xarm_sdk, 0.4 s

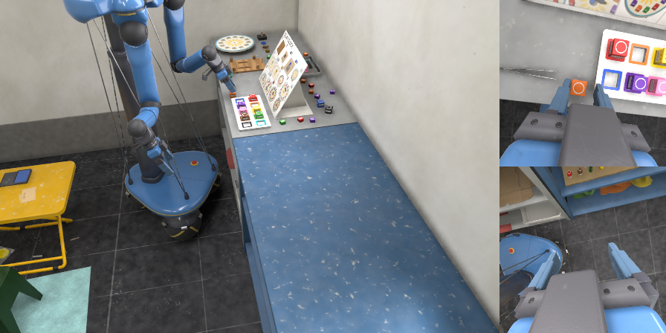R 259 -463 773, 40 16 -90, 38 -93 0, 94. L 374 124 836, 42 17 -89, 37 -93 0, 46. Base. Camera 972 -1713 1884, -21 74 -63, 97 24 -4
right.set_servo_cartesian([258.6, -463.5, 773.3, 180.0, -25.9, 22.1])
right.set_gripper_position(850)
left.set_servo_cartesian([374.4, 124.1, 835.8, 180.0, -26.7, 22.0])
left.set_gripper_position(415)
base.move(0.0, 0.0, 0.0)

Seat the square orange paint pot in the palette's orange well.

right.set_servo_cartesian([258.8, -463.5, 773.3, 180.0, -25.9, 22.1])
left.set_servo_cartesian([371.0, 129.8, 832.5, 180.2, -26.2, 22.1])
